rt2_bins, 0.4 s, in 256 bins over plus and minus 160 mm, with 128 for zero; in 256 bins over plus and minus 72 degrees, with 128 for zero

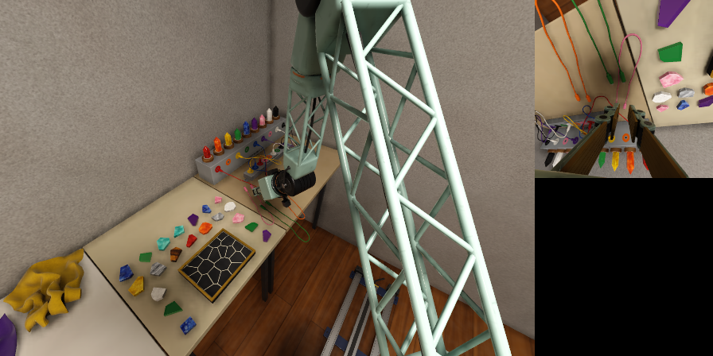R 778 217 104, 61 35 -71, -44 90 7, 22. Base. Head -2 40. Camera 65 207 774, 77 -3 -64, -4 -100 0

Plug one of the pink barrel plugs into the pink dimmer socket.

0 141 130 122 126 127 129 223 128 128 128 128 128
